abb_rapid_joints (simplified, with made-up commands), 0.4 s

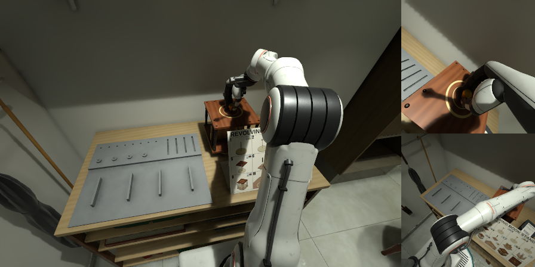R joints 21 21 82 10 54 -56, 723 -162 1082, -1 1 -100, 99 15 -1, 21, tips 21 47 176, 34 88 178, 8 89 178, -14 58 82, -31 58 75. Torso joints 495. Base. Camera 24 140 1568, 72 -14 -67, -19 -98 0
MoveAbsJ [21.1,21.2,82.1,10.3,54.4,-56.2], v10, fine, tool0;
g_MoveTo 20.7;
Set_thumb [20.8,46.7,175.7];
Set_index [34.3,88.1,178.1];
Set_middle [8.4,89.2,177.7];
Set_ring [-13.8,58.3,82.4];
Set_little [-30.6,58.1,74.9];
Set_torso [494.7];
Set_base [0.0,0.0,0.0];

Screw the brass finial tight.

MoveAbsJ [15.2,16.9,87.9,-12.6,44.5,-10.1], v300, fine, tool0;
g_MoveTo 6.0;
Set_thumb [22.6,57.8,172.7];
Set_index [32.7,81.3,176.4];
Set_middle [8.4,81.4,174.9];
Set_ring [-14.8,60.7,79.1];
Set_little [-30.8,59.5,71.8];
Set_base [-0.1,0.0,0.0];
